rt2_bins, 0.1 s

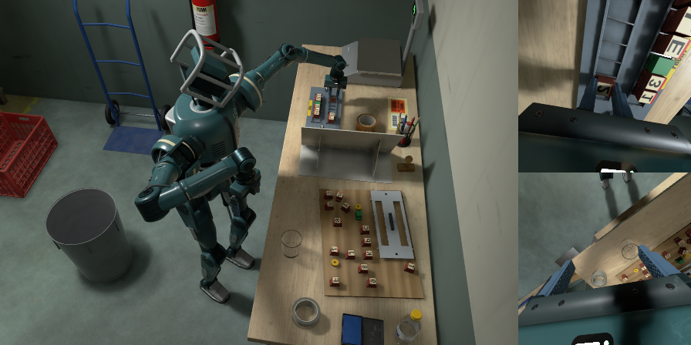R 360 -210 346, 0 0 -100, 0 100 0, 110. L 222 758 48, -1 -1 -100, -92 -40 2, 25. Base. Camera 919 -926 1560, -37 53 -76, 83 55 -3

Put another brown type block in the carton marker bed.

0 128 128 128 128 128 128 0 128 128 128 128 128 128 172 128 128 128
